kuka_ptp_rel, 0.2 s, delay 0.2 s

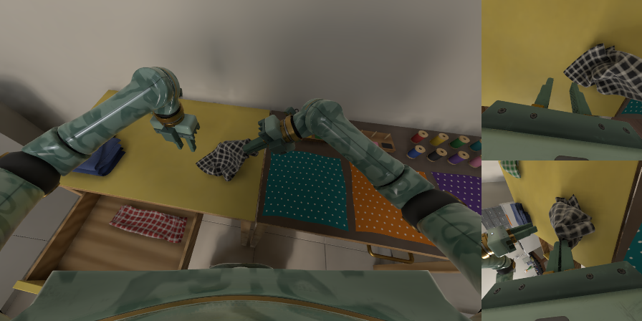R joints 45 30 -46 104 101 -79 71, 468 -23 874, 3 77 -64, -2 -64 -77, 2. L joints 63 34 -58 102 108 -127 86, 490 167 857, 1 -4 -100, -25 -97 4, 33. Torso joints 284. Base. Head 0 58. Camera 157 0 1304, 53 0 -85, 0 -100 0

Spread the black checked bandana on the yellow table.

R: GRIP(0.0)
L: PTP_REL {A1 -1.24, A2 -1.31, A3 -1.12, A4 -1.39, A5 -3.44, A6 1.95, A7 4.32}
